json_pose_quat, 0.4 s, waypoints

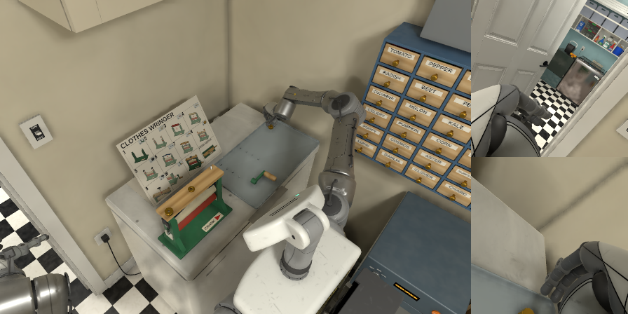R 664 -685 63, 7 -29 -95, 94 -29 16, 35, tips 14 25 134, 25 76 135, 7 76 136, -11 43 71. L 605 420 376, 62 -65 -44, -69 -72 7, 104, tips 9 10 133, 25 -112 135, 6 -113 135, -11 -113 131. Base. Camera -74 334 1124, 47 -49 -73, -71 -70 1
{"right": {"position": [0.664, -0.685, 0.063], "rotation": [0.142, 0.802, 0.577, -0.057], "gripper": 0.035, "thumb": [0.014, 0.025, 0.134], "index": [0.025, 0.076, 0.135], "middle": [0.007, 0.076, 0.136], "ring": [-0.011, 0.043, 0.071]}, "left": {"position": [0.605, 0.420, 0.376], "rotation": [0.226, 0.793, -0.301, 0.479], "gripper": 0.104, "thumb": [0.009, 0.010, 0.133], "index": [0.025, -0.112, 0.135], "middle": [0.006, -0.113, 0.135], "ring": [-0.011, -0.113, 0.131]}, "base": [0.000, 0.000, 0.000]}

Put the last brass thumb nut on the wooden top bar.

{"right": {"position": [0.667, -0.693, 0.021], "rotation": [0.140, 0.800, 0.580, -0.059], "thumb": [0.015, 0.026, 0.134], "index": [0.026, 0.076, 0.135], "middle": [0.007, 0.076, 0.135]}, "left": {"position": [0.605, 0.420, 0.377]}}
